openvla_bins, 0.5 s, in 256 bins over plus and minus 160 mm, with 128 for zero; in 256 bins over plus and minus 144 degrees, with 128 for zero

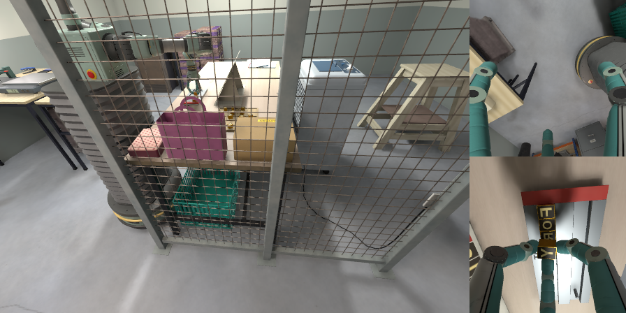R -281 -466 1412, 4 78 62, -75 -39 53, 19, tips 0 -22 146, 17 10 146, -9 5 143. L -1056 -712 1450, 4 78 63, 98 7 -16, 142, tips 0 82 147, 71 -41 147, -71 -41 147. Base. Camera 579, -5 -78 -63

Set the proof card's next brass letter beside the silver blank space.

128 121 139 128 127 127 7 128 128 128 129 127 128 127 128 129 128 128 128 128 128 128 255 128 128 128 128 128 128 128 128 128 128 128 128
